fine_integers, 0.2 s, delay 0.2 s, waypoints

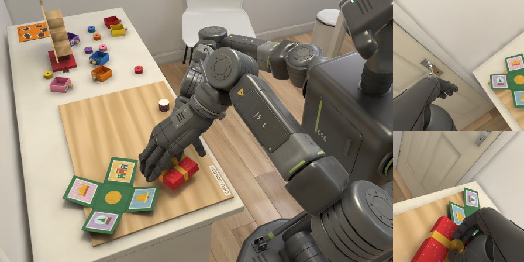R 448 -198 887, 0 0 -100, 89 46 0, 17, tips 15 31 124, 20 63 125, 4 63 125, -12 57 122, -28 59 109. L 507 -7 1112, 0 0 -100, -100 0 0, 96, tips 15 12 123, 21 -106 124, 4 -106 125, -13 -107 122, -28 -104 102. Base. Camera 656 468 1664, -28 -67 -69, -93 37 1
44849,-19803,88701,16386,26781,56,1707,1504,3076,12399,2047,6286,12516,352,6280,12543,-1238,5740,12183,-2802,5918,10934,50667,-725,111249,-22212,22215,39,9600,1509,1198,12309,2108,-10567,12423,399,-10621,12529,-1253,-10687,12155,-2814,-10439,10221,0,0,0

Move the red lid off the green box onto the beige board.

47675,-25383,90719,14166,28048,58,229,1541,4058,12159,2105,5640,12325,400,5879,12336,-1240,5799,12183,-2784,5986,10935,50725,-708,111221,-22215,22212,18,9600,1509,1197,12309,2108,-10567,12423,399,-10621,12529,-1253,-10687,12155,-2814,-10439,10221,-24,-9,1
